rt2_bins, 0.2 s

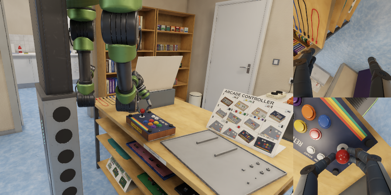R 437 153 905, 0 1 -100, -71 71 0, 27, tips 0 -23 144, 12 20 146, -12 22 146. L 166 596 940, 16 53 -83, -85 -36 -39, 126, tips 0 75 145, 12 -74 147, -12 -74 147. Base. Camera -236 -837 1366, 55 78 -29, 82 -57 4

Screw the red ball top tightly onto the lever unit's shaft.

0 127 128 128 127 129 209 194 128 127 128 128 129 128 128 129 128 128 128 128 128 128 128 0 128 128 128 128 128 128 128 128 128 128 128 128
